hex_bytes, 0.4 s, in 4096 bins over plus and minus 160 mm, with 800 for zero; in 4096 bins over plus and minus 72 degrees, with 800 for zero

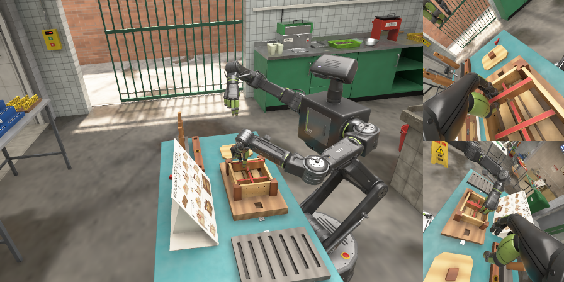R 90 596 1351, 0 100 0, -13 0 -99, 46, tips 15 16 124, 24 77 125, 6 77 125, -10 40 66, -21 39 59. L 109 774 1125, 2 100 -2, 16 -2 -99, 5, tips 14 -35 124, 24 -55 126, 6 -56 125, -10 -42 56, -22 -42 51. Base. Camera 903, -3 49 87, 100 6 0

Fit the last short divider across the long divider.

80080080080080080084D8008008008008008008008008008008008008008008007FA7EF91C800800800FFF800800800800800800800800800800800800800800800800800800
